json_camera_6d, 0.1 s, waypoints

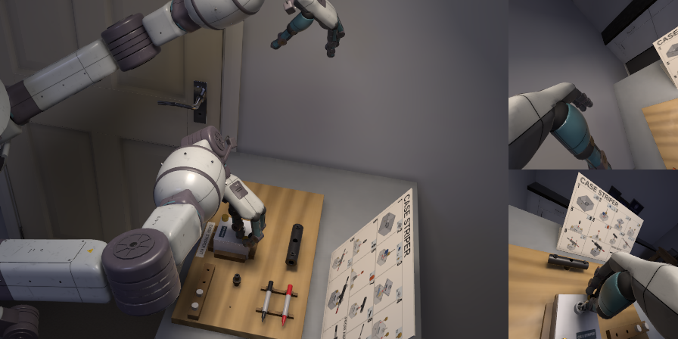R -22 162 1491, -3 79 61, 77 41 -49, 6, tips 19 45 153, 34 69 154, 9 72 155. L 123 -301 1470, -27 52 81, -95 -4 -30, 119, tips 21 14 152, 30 -130 154, 6 -130 154. Base. Camera 1157, 6 -78 -63
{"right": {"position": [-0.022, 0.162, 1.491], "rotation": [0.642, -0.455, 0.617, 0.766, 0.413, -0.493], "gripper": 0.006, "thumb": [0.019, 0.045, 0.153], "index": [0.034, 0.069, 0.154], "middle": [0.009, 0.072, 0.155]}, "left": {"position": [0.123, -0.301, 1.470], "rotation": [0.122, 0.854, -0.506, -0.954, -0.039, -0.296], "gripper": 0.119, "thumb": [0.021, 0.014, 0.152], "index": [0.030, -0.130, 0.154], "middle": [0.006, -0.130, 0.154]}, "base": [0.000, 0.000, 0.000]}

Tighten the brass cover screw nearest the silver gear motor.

{"right": {"position": [-0.023, 0.162, 1.490], "rotation": [0.610, -0.474, 0.635, 0.792, 0.394, -0.466], "gripper": 0.000, "thumb": [0.023, 0.050, 0.152], "index": [0.033, 0.067, 0.153], "middle": [0.009, 0.068, 0.154]}, "left": {"position": [0.123, -0.301, 1.470], "rotation": [0.122, 0.848, -0.516, -0.956, -0.040, -0.292], "gripper": 0.119, "thumb": [0.021, 0.013, 0.152], "index": [0.030, -0.130, 0.154], "middle": [0.006, -0.130, 0.154]}, "base": [0.000, 0.000, 0.000]}
